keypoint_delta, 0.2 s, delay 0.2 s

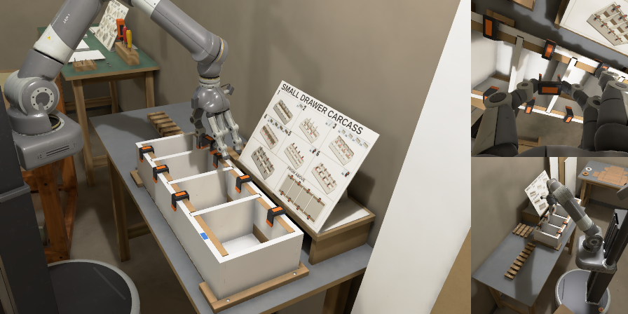R -52 611 1158, 1 100 -1, 72 -2 -69, 37, tips 0 -31 175, 30 95 177, 0 29 177, -30 103 173. Base. Camera 835, 2 50 87, 100 -5 0

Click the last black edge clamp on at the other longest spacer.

R502505415505500480498500522t500528489i500500500m500458481r500505497 B500500500
